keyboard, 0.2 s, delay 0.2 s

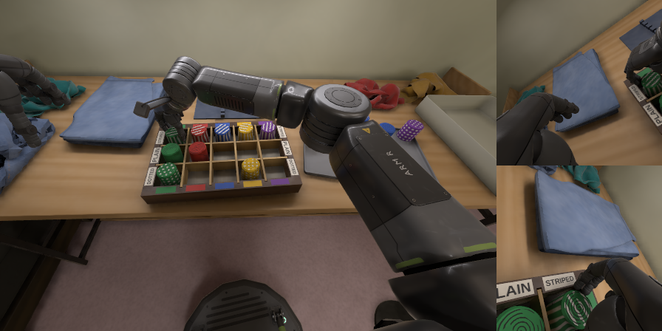R -215 400 432, 0 100 0, -78 0 63, 57, tips 15 11 124, 24 83 125, 6 83 125, -10 40 66, -22 39 59. L -360 229 277, 0 100 0, 19 0 -98, 96, tips 15 12 123, 21 -106 124, 4 -106 125, -13 -107 122, -28 -104 102. Base. Head -11 43. Camera 465, 3 79 61, 100 -3 0

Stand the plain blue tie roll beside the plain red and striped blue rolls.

R> d33 r17 w2 e1 index 0 -1 0 middle 1 -1 0
